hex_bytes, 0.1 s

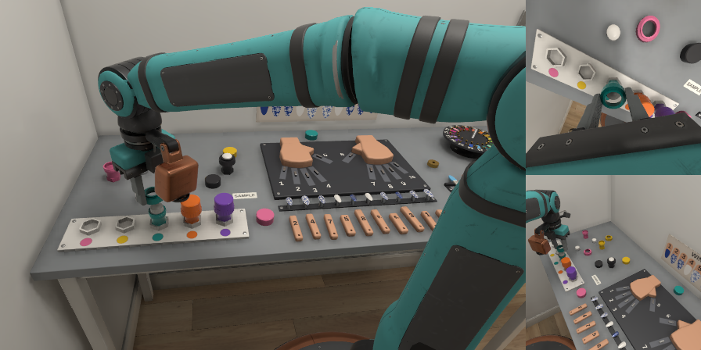R -203 436 525, 0 100 0, 65 0 76, 42. Camera 527, 3 59 81, 100 -5 0

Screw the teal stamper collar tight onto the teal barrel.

800800800800800800B67
